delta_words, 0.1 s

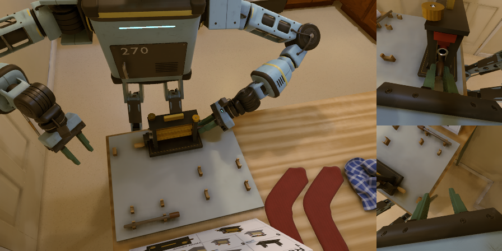R -290 693 395, 36 91 -22, -52 0 -86, 44. L 84 805 587, -80 53 -26, -24 10 97, 17. Base. Camera 872, 4 80 60, 100 -4 0

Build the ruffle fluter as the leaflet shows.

R left 1 tipaway 0 L left 2 tipaway 0 open 10 B500500500
